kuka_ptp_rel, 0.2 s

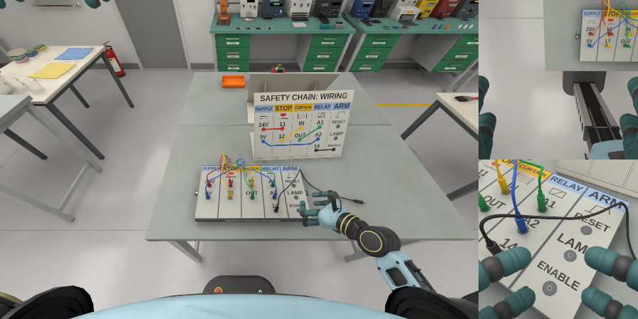R joints -43 29 9 129 57 -35 52, 381 -230 953, 70 43 -57, 53 -85 2, 37, tips 19 -27 111, 19 26 111, -19 26 111, -19 -26 111. L joints 153 24 -138 53 -39 115 -74, 468 272 1468, 0 0 -100, 0 -100 0, 112, tips 19 66 131, 19 -66 131, -19 -66 131, -19 66 131. Torso joints 833. Base. Head 0 53. Camera 126 1 1526, 61 0 -80, 0 -100 0

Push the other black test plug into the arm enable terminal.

R: PTP_REL {A1 10.23, A2 10.28, A3 -1.77, A4 -7.24, A5 5.42, A6 -12.51, A7 -0.91}
R: GRIP(36.6)
L: PTP_REL {A1 0.11, A2 0.15, A3 -0.03, A4 0.15, A5 -0.03, A6 -0.02, A7 -0.01}
